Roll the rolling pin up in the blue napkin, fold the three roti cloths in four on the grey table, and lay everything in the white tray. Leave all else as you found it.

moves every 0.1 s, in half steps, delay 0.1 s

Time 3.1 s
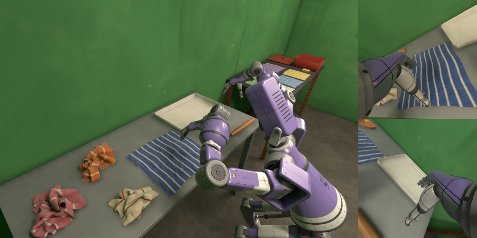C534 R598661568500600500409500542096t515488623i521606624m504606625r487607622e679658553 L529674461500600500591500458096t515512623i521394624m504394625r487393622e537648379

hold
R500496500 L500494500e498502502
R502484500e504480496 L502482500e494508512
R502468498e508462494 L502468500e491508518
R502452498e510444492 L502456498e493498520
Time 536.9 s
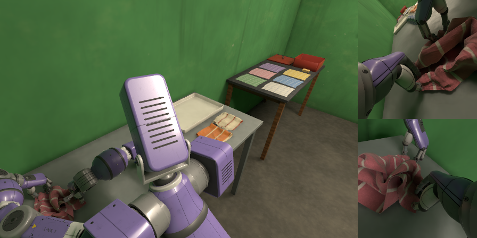C534 R399714397501600499423501564024t515527624i521567625m504564625r488563622e471663435 L356714403492599512433504426019t515472625i521439626m504438626r488437622e395660335

Rt500504500i500496500m500496500r500495500 Lt501494500i500506500m500506500r500506500
Rt500504500i500496500m500496500r500495500 Lt501494500i500506500m500506500r500506500
R500510500t500504500i500496500m500496500r500495500 Lt501493499i500506499m500506499r500506500
Rt500505500i500496500m500495500r500495500 Lt500493499i500506498m500506499r500506500
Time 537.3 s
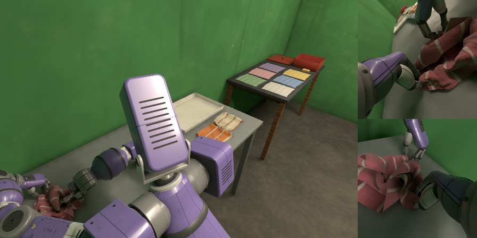C534 R399714397501600499423501564016t515531624i521563625m504560625r488558622e471663435 L356714402492599512433503426008t514468625i521446626m504443626r488443622e395660335

R500508500t500505500i500496500m500495500r500495500 Lt500493500m500505500r500506500
Rt500505500i501496500m500495500r500495500 Li500504499m500504501r500505500
Rt500506500i501495500m500495500r500495500 Lt501495499i500502500m499500500
Rt500506500i500495500m500495500 Lt503482493i499511496m500504497
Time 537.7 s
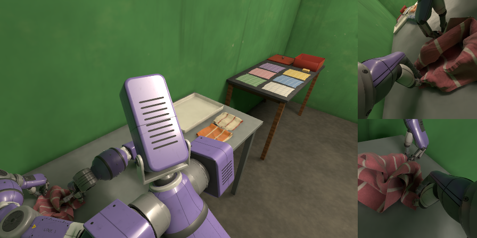C534 R399714397501600499423502564005t515536625i521558625m504554625r487551622e471663435 L356714402492599512433503426000t514463626i521449626m504451626r487451622e395660335

Rt500507499i500495500m500495500 Lt504470487i497518492m501508496
R500508502t500501499i500495500m500495500 Lt506465483i497521490m501510496
Ri500495499 Lm500508496
Ri500494498 L498508500t506471485m500510494
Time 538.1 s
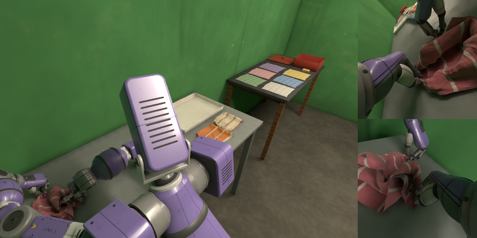C534 R399714397501600498423502564000t515538625i521553626m503549626r488547622e471663435 L356714403492599512433503426000t513456623i522452625m505451626r487453622e395660335

Rt501512497i499495498m501497498 L498508500t507470485
Rt502524492i499490496m501495497 L500508500t507474486
Rt504534484i498484492m501491495 L500508500t507476488m503510495
Rt504535483i498482491m501490494 Lt507474486m503511494
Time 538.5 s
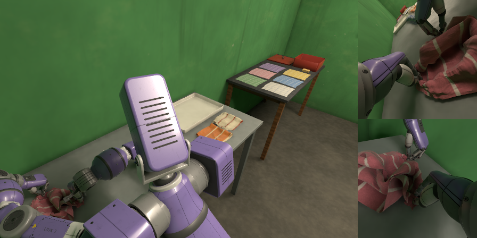C534 R399714397501600499423502564000t515538625i521551625m504548626r488547622e471663435 L356715403492599512433503426000t512452622i521456624m502451626r487453622e396660335

hold
Ri498481491 L500510500
L498510500
Rt503533483
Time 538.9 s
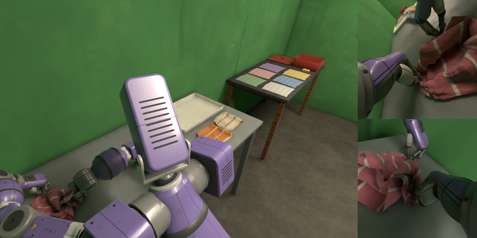C534 R399714397501600499423502564000t516539625i521551625m507548626r488547622e471663435 L356715403492599512433503426000t512452622i521456624m504451626r487453622e396660335

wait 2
R498506500500500500500 L498506500
R498502500 L500502500498500502500
R500494502 L500494498
R502484502500498500500 L500484498
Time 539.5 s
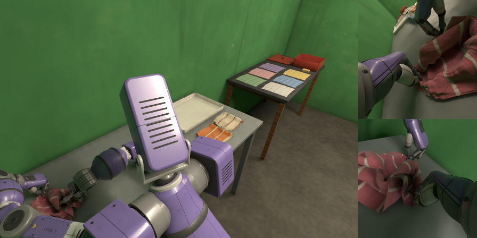C534 R399714397501600499423502564000t517539625i522551625m508548626r488547622e471663435 L356714403492599511433503426000t512452622i521456624m503450626r487453622e395660335

R502476502 L502474498498500500500
R502474502502498502500 L502472500498500502500t506477489i498514493m502511495
R502472502502498502500 L502472500t507474486i498516492m502512494
R502472502 L502472498498500502500
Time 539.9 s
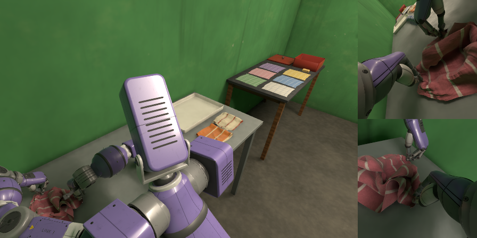C534 R399711397501600499423502564000t517539625i522551625m508548626r488547622e472661436 L356711402491599510433501426000t512452622i521456624m504450626r487453622e395658333

R502474502500498500500 L502474498t503505502i500495502m498501498r500496500
R502480502500498500500 L502478498t504506502i500493502
R500484502 L502482500
R500490502 L500488500t504498500i500500499m501503498
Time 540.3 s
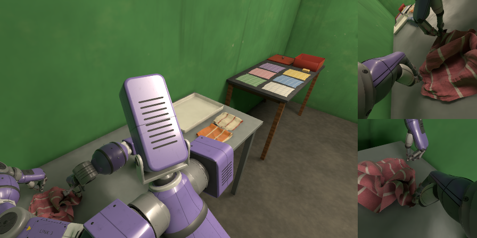C534 R400705398500600500422500562000t517539625i522551625m508548626r488547622e472659437 L356705402490599509433500426000t511453623i521453625m503449626r487450622e394656331

R500494502500498500500 Lt504496499
Lt503500500i501498501m501502499
Lt502504501i501495502m500501500
Li502495502
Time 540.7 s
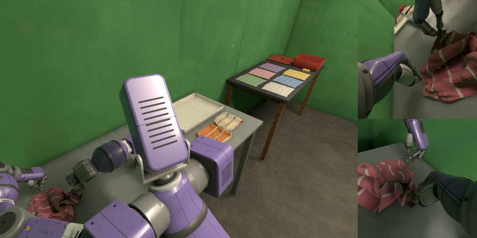C534 R400703398500600500421500562000t517539625i522551625m508549626r488547622e472658438 L356703402490599509433500426000t511453622i521454624m503448626r487449622e394655331

Lm500501499
Lt501504501
hold
Lt501504500
Lt501503500
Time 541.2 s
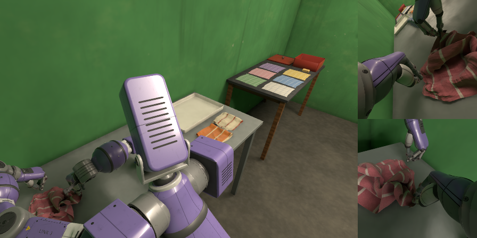C534 R400703398500600500421500562000t517539625i522551625m508549626r488547622e472658438 L356703402490599509433500426000t512454622i523451625m503448626r487449622e394655331

Lt500502500i501498500
Lt500501500i501500500
R502500498 L502500498 B501500500
R506500494 L506500494 B504500500
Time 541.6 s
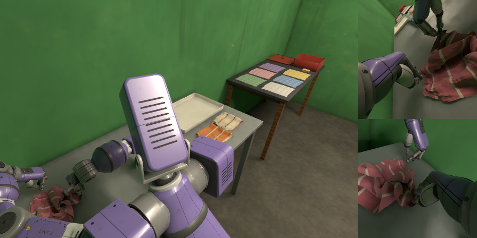C534 R400703398500600500421500562000t517539625i522551625m508549626r488547622e472658438 L356703402490599509433500426000t512455622i523451625m503448626r487449622e394655331

R510500488 L512500490 B507500500
R515502487 L515502487i500499500 B510500500
R517502485e498496500 L517502485 B513500500
R521500485 L519500483 B514500500
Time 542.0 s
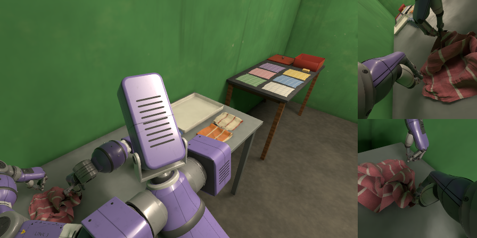C534 R400703398500600500421500562000t517539625i522551625m508549626r488547622e470659439 L357704402489599509433500426000t513455622i523451625m503448626r487449622e391656328

R519500483 L521500483 B514500500
R519500483 L519500483m500501500e497496466 B513500500
R515500487 L515500487 B511500500
R512500490 L510498490 B508500500
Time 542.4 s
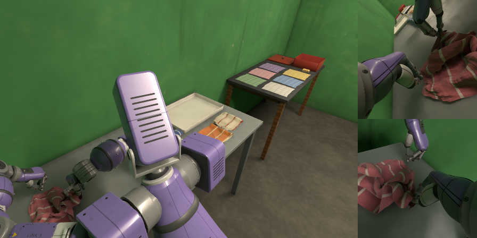C534 R400703398500600500421500562000t517539625i522551625m508549626r488547622e466658443 L356703402489599509433500426000t512456622i523452625m503448626r487449622e387657324

L508500494m500501499
hold
R502498498
hold
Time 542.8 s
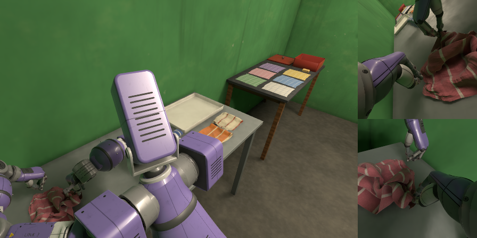C534 R400703398500600500421500562000t517539625i522551625m508549626r488547622e464659444 L356703402490599509433500426000t512456622i523452625m503449626r487449622e385657323

hold
Li501497501
L498500500498504498500t500501500i501495502
L498500500496510498500t500504501i502494502m500498500r500498500
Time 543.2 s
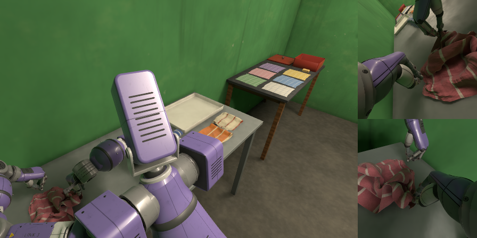C534 R400703398500600500421500562000t517539625i522551625m508549626r488547622e464659444 L356703402490599509433500426000t512456622i523451625m503449626r487449622e385657323

L498500502494516496500t499513501i501489501m500492500r500493499
L496500502494520496500t499508501i499495500m500495500r500496500
L496500500494520494500t500509501i499491500m501492500r500492500
L496502500494518496500t501504501i499496500m501496500r500495500
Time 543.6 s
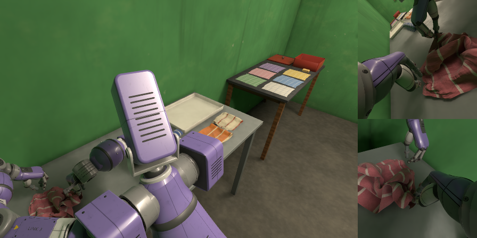C534 R400703398500600500421500562000t517539625i522551625m508549626r488547622e464659444 L356703402494600507424500434007t512465623i524442626m503443626r487444622e385656330

L496504502492516496500t501508501i499492500m501492500r500491500
L496504502492514496500t501503501i498498499m500497500r500496500
L496504502494514496500t501507500i499493499m500493500r500493500
L498504500496512498500t501502500i499498499m500498500r500498500
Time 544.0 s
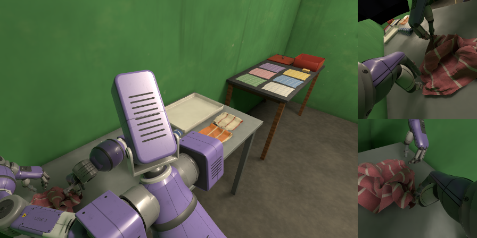C534 R400703398500600500421500562000t517539625i522551625m508549626r488547622e464659444 L355704402498600502418500443020t513471624i522436626m504436626r487436622e386655340

L498504500496510498500t501506500i500493500m500493500r500493500
L498504500496508498500t501502500i499498500m500497500r500497500
L500506502t501506501i499494500m500494500r500494500
L500508500498504500500
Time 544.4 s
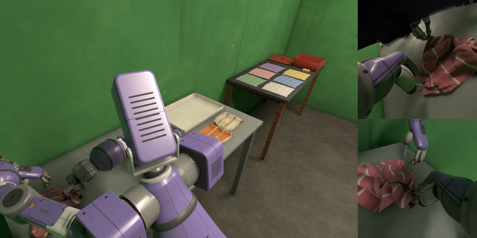C534 R400703398500600500421500562000t517539625i522551625m508549626r488547622e464659444 L355705402500600500414500449031t514476624i521430626m504430626r487430622e389653348

L500514498
L500518500
L500526500
L500532500
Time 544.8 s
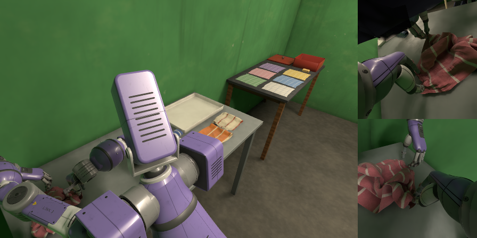C534 R400703398500600500421500562000t517539625i522551625m508549626r488547622e464659444 L355708402500600500413500450038t515480625i521427625m504427626r487427622e390654351

L500532500
L500524502
L500512500
L500504500
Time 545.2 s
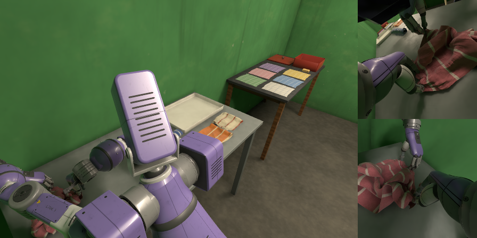C534 R400703398500600500421500562000t517539625i522551625m508549626r488547622e464659444 L355713402500600500413500450038t515480625i521427625m504427626r487426622e391656354

hold
hold
hold
L500504500
L500506500
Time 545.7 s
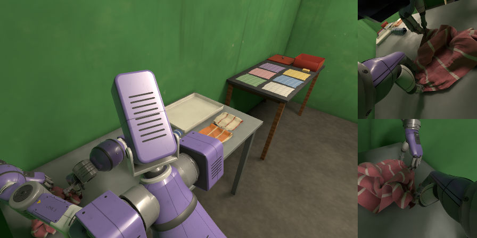C534 R400703398500600500421500562000t517539625i522551625m508549626r488547622e464659444 L355714402500600500413500450038t515480625i521427625m504427626r487426622e391656354

L500508500
L500508500
hold
Lm500499500
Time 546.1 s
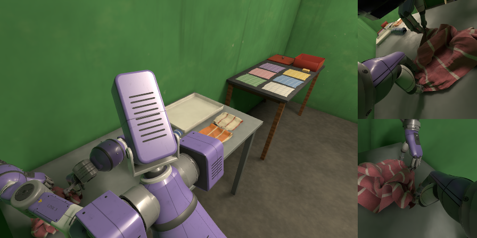C534 R400703398500600500421500562000t517539625i522551625m508549626r488547622e464659444 L355714402500600500413500450038t515480624i521427625m504427625r487426622e392656355

Lt501499499
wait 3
L498508500500500500500
hold
L500506498502500498500t500498501i500502501m500501501r500503500
Lt499496500i500504500m500504500r500505500
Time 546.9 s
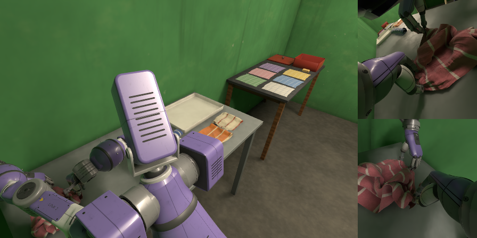C534 R400703398500600500421500562000t517539625i522551625m508549626r488547622e464659444 L355714402501600500413501450037t516479624i521427625m504427625r487426622e393656357

L500506498500500498500t500496500i500505500m500505500r500505500
Lt500496500i500507500m500505500r500505500
Lm500505500r500505500
Lt500496500i500506500m500505500r500505500
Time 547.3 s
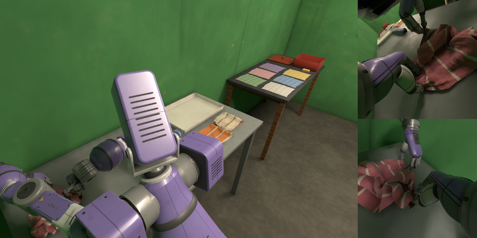C534 R400703398500600500421500562000t517539625i522551625m508549626r488547622e464659444 L355714402501600501413502450031t515477624i521432626m504432625r487432622e393656357

Lt500496500i500507499m500505500r500505500
Lt500496500i500507499m500505500r500505500
Lt500496500i500506500m500505500r500505500
Lt500495500i500504500m500505500r500505500
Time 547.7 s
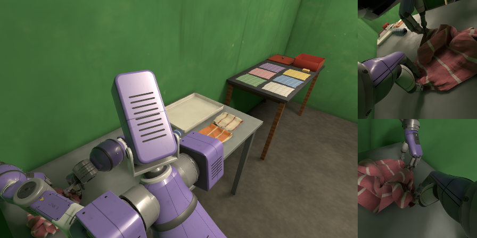C534 R400703398500600500421500562000t517539625i522551625m508549626r488547622e464659444 L355714402501600501413502450021t515474624i521440625m504438625r487438622e393656357

Lt500495500i500505500m500505500r500505500
Lt500494500i500506500m500505500r500506500
Lt500494500m500505500r500506500
Lt500494500i500506500m500505500r500506500
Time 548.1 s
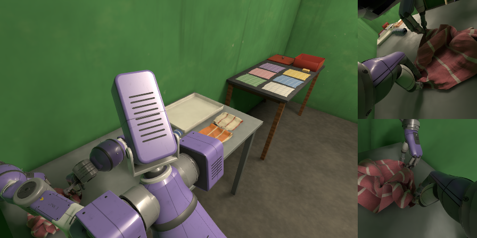C534 R400703398500600500421500562000t517539625i522551625m508549626r488547622e464659444 L355714402501600501413501450011t515471625i521445626m504444626r487445622e393656357

Lt501494500i500506499m500506500r500506500
Lt501493500i500505499m500506500
Lt501492500
Lt500492499m500504499
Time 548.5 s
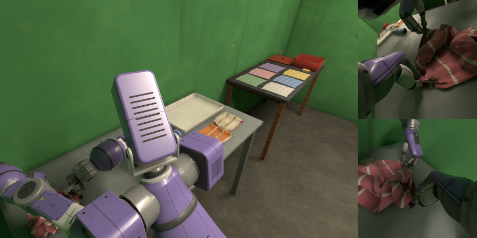C534 R400703398500600500421500562000t517539625i522551625m508549626r488547622e464659444 L355714402501600501413502450001t515466625i521451625m504450626r487452622e393656357

Lt501490497i499505498m500504498
Lt502477491i498513494m501507496
Lt504467485i497520491m501509495
Lt505464483i498522490m501508496
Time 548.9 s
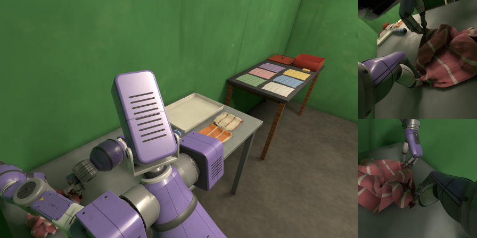C534 R400703398500600500421500562000t517539625i522551625m508549626r488547622e464659444 L355714402501600501413502450000t515464625i521450625m504454625r487453622e393656357

hold
hold
hold
Lm500506496
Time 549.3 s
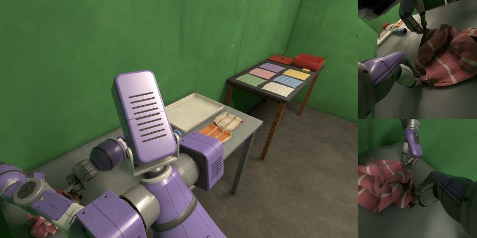C534 R400703398500600500421500562000t517539625i522551625m508549626r488547622e464659444 L355714402501600501413502450000t514462625i522451625m505457624r487453622e393656357

hold
R500496504500496500500 L502502498t505465483e495506486
R502492508502492500500 L502496498500498500500e483510467
R501484516502486500500 L502484496502496500500e476506445
R501476522502480500500 L504470496504496500500e476500437
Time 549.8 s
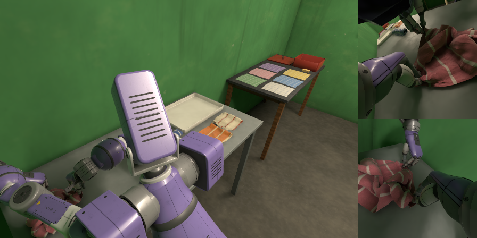C534 R400702399500600501419500559000t517539625i522551625m508549626r488547622e465658445 L355713402501600501414501450000t514461625i522450625m505457624r487453622e391657354

R503470530504474500500 L506462494506496500500
R503464532506472500500 L506454496506494502500
R503460536506470500500 L506448494508492502500
R501458534506470500500 L508448496508492502500
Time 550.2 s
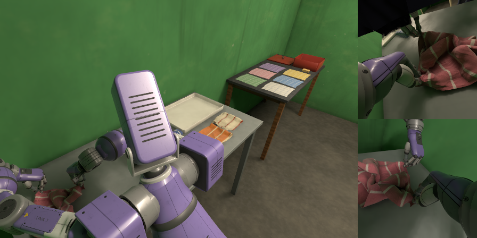C534 R400696405500600504410498543000t516539625i522551625m508549626r488547622e470654452 L356705401500600505416502447000t514461625i522450625m505457624r487453622e387656342

R501458538506468500500 L506448498508492502500
R501456538508468500500 L506448500508494500500
R500454540508468502500 L506444500508492502500
R498452542510466502500e537468527 L506442502510492502500
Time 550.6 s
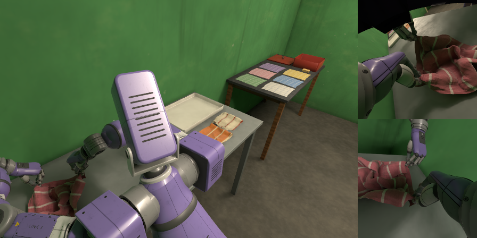C534 R400687413498600509402496521000t516539625i522551625m508549626r488547622e476649458 L358694401498599510418504442000t514461625i522450626m505457624r487453622e385654333

R498450544510466502500e541468528 L508440502510490504500
R498446548512464502500 L510438504512490504500
R498446548512464504500 L510436504512490504500
R498444548512464504500 L510436506512490502500e497478476
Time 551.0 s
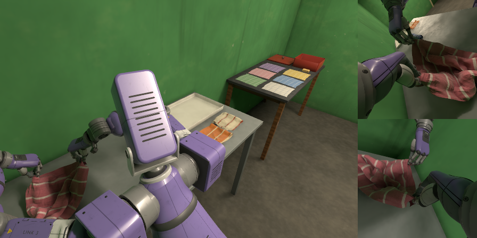C534 R400676423493599515400493496000t516539625i522550625m508549626r488547622e484642464 L359682402493598517423506437000t514461625i522450626m505457624r487453622e384651326

R498444546512466504500 L510434506512490502500
R498438546512466506500 L510432506512490504500
R500442540512466506500 L510432506512490504500
R499442538510468506500 L510434508512492504500
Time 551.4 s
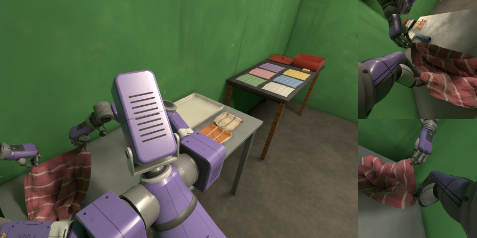C534 R399664432484597521405490472000t516539625i522550625m508549626r488547622e491638467 L361668404489596524427509432000t514461625i522450626m505457624r487453622e384647321

R499442534510470506500 L508434508512492504500
R499440530508472506500 L506434506510492504500
R501438526508474508500 L506432506510492504500e500472496
R501438526508474508500 L508434506510494504500e500470498
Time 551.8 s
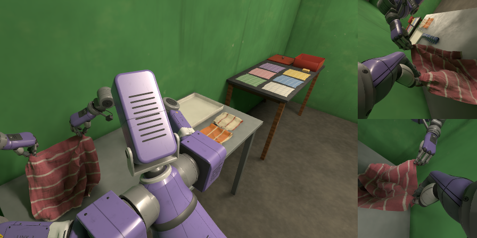C534 R398652439475594522413488452000t515539625i522550625m508549626r488547622e494635468 L362654405484594531431512429000t514461625i522450626m505457624r487453622e384643319

R501438526508474510500e504478500 L508430506510494504500e502472498
R499438522508476510500 L508432508510494504500e502472502
R499432522508478510500 L508428508510494504500
R501438518506478508500 L508432508510494504500
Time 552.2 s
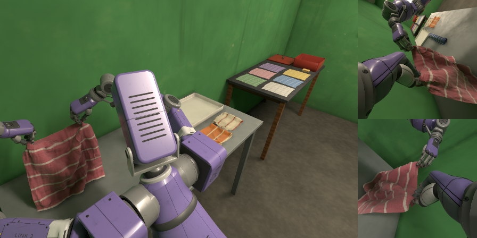C534 R398638444465591522424485437000t515539625i522550625m508549626r488547622e495631468 L364640407479591536434514427000t514461625i522450626m505457624r487453622e384637319

R501438516506480510500 L506434506510494504500
R500446512504482510500 L506442506508494504500
R500460508504488508500 L504458506506496502500
R500474506502492504500 L502472504504498502500
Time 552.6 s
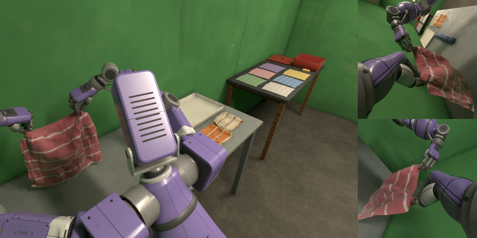C534 R398626447456588519434483427000t515539625i522549625m508549626r488547622e493628467 L365627409475588541436517425000t514461625i522450626m505457624r487453622e385632321

R500486504 L500486502
hold
hold
hold
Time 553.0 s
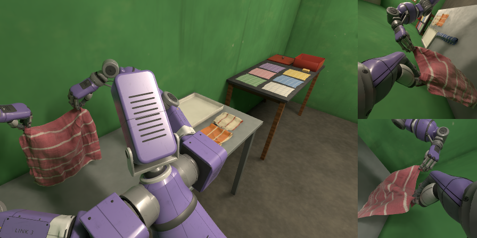C534 R398624447454587518436482425000t515539625i522549625m508549626r488547622e492627466 L365624409474587542436517425000t514461625i522450626m505457624r487453622e385630322

hold
hold
hold
hold
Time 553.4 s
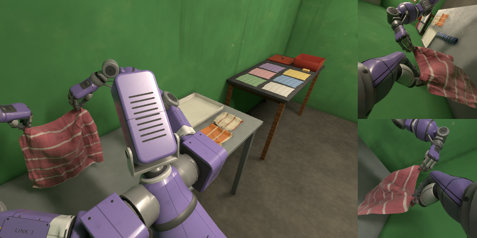C534 R398624447454587519436483425000t515539625i522549625m508549626r488547622e492627466 L365624409474587542436517425000t514461625i522450626m505457624r487453622e385630322

hold
hold
hold
hold
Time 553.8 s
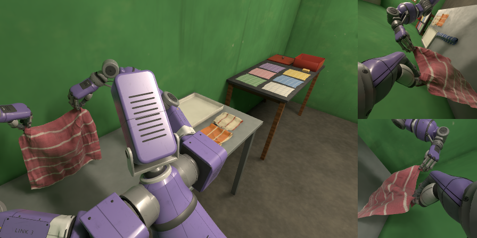C534 R398624447454587519436483425000t515539625i522549625m508549626r488547622e492627466 L365624409474587542436517425000t514461625i522450626m505457624r487453622e385630322

hold
hold
hold
hold
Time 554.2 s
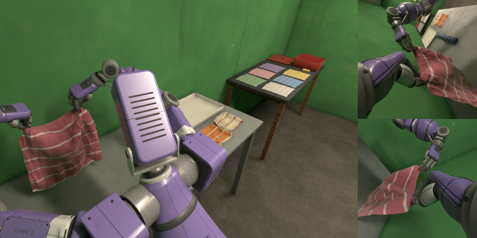C534 R398624447454587519436483425000t515539625i522549625m508549626r488547622e492627466 L365624409474587542436517425000t514461625i522450626m505457624r487453622e385630322

hold
hold
hold
hold
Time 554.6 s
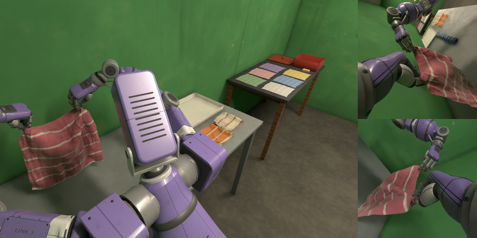C534 R398624447454587519436483425000t515539625i522549625m508549626r488547622e492627466 L365624409474587542436517425000t514461625i522450626m505457624r487453622e385630322

hold
hold
hold
hold
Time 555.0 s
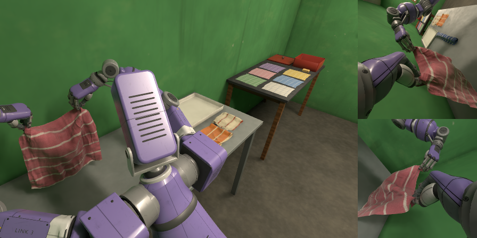C534 R398624447454587519436483425000t515539625i522549625m508549626r488547622e492627466 L365624409474587542436517425000t514461625i522450626m505457624r487453622e385630322

hold
hold
hold
hold
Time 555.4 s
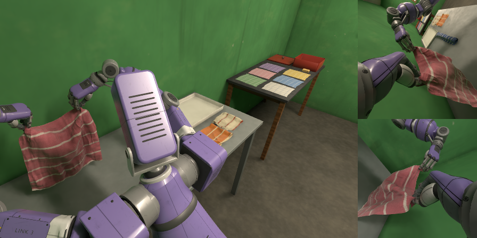C534 R398624447454587519436483425000t515539625i522549625m508549626r488547622e492627466 L365624409474587542436517425000t514461625i522450626m505457624r487453622e385630322

hold
hold
hold
hold
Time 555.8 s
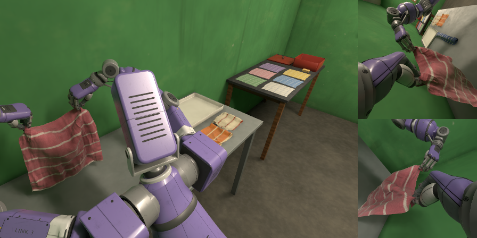C534 R398624447454587519436483425000t515539625i522549625m508549626r488547622e492627466 L365624409474587542436517425000t514461625i522450626m505457624r487453622e385630322

hold
hold
R498500502 L498500502
R494500504502500502500 L494500504502500502500
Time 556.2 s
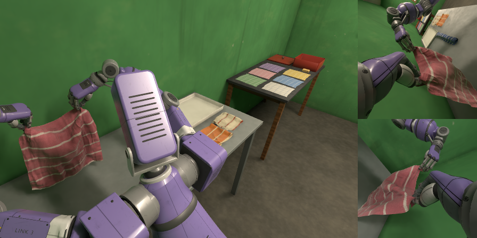C534 R398624447454587519436483425000t515539625i522549625m508549626r488547622e492627466 L365624409474587542436517425000t514461625i522450626m505457624r487453622e385630322

R490502508 L490502510
R485502513504500504500 L485502513504498504500
R479502519504500504500 L479502517504498504500
R475500523506502506500 L475500519506498506500
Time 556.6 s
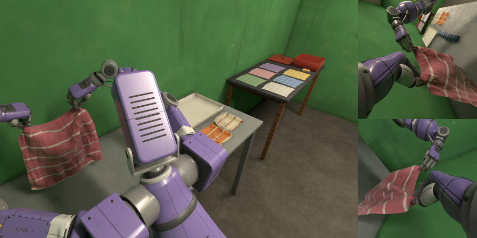C534 R395624450453586520437483425000t515539625i522549625m508549626r488547622e491627466 L362624411472586543436517425000t514460625i522450626m505457624r487453622e385630323

R473502523506502506500 L473500523506498506500
R471502523506502508500 L473502525506498508500
R471502525506502508500 L471502525506498508500
R471502527508502508500e488496494 L471502525506498508500
